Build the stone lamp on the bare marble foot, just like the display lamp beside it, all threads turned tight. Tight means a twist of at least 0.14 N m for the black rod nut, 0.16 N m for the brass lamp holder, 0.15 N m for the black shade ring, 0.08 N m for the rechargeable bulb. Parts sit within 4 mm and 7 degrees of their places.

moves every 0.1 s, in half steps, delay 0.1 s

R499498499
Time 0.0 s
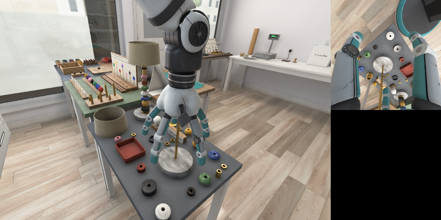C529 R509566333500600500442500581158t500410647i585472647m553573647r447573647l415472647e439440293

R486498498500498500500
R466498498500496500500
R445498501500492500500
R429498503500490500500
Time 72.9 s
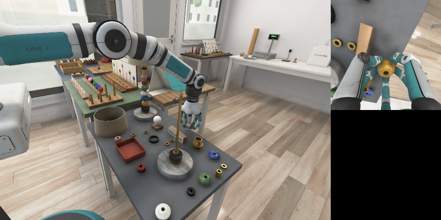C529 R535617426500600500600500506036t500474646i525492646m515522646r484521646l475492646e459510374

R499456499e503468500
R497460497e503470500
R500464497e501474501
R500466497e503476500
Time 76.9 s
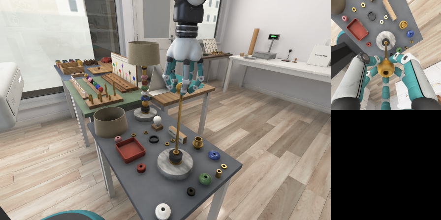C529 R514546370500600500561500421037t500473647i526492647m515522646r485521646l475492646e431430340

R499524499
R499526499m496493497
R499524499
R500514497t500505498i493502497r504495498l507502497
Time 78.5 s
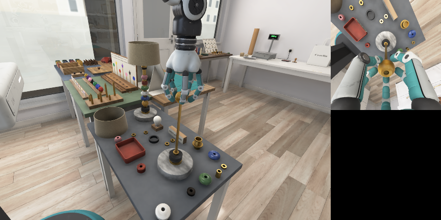C529 R514552370500600500561500421039t500474647i530490647m518525647r485522646l472491646e434432341

R499502499503500494500i507498500m505507500l489496500
R497508497507500487500
R494510497506500481500i506498500m504505500l489496500
R494510497508500480500l491497500
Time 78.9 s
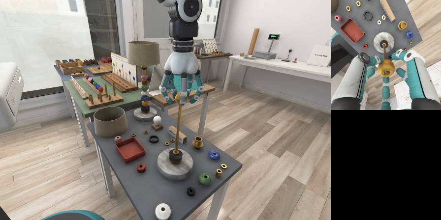C529 R514553370506600502561498421044t500474647i535489647m522531647r485522646l463488646e433431341

R496508499508500480500
R497508497508500477500
R497508497508500477500
R494510497508500480500
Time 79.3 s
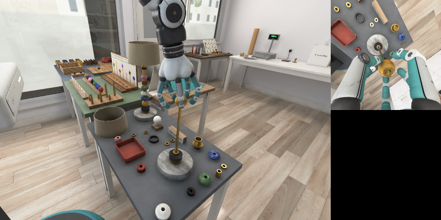C529 R513556370522597508560492421044t500475646i537488647m523531647r485521646l456486646e428428339

R494510497508500480500
R496510496508500477500
R496510496508500477500
R494512497509498478500
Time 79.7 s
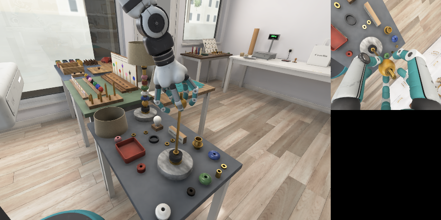C529 R513558370540591514558487420044t500475646i537488647m523531647r485521646l456486646e424425338

R494516497508500480500
R496524496506500481500
R497544497504500487500
R499562499
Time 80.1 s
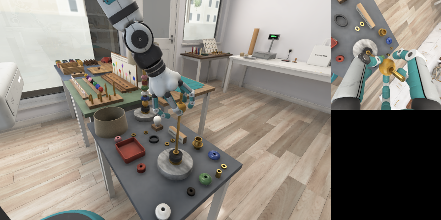C529 R512563369550585518557483419043t500475646i537488647m523531647r486521646l456486646e425426338

R499572499
R500572500
R500572497
R500572497
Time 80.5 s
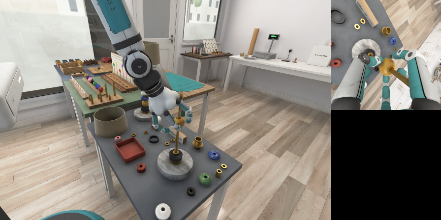C529 R512578370551584518557483419043t500475646i537488647m523531647r486521646l456486646e436433342

R499572499501500499500
R499570499
R500570497
R499568499
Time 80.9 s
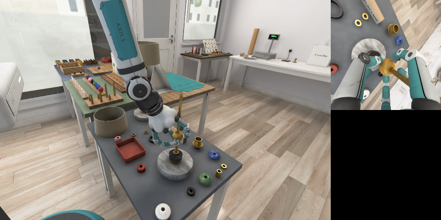C529 R512595369551584518556483419043t500475646i537488647m523531647r486521646l456486646e447444346

R499554499
R499538499
R500526497
R499518499
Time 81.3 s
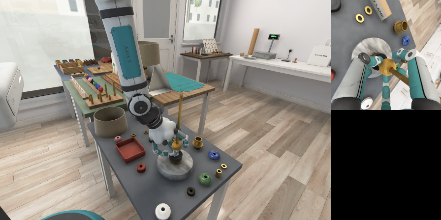C529 R512606369551584518556483419043t500475646i537488647m523531647r486521646l456486646e455454349

R499510499
hold
hold
hold
Rt500502499r501498499
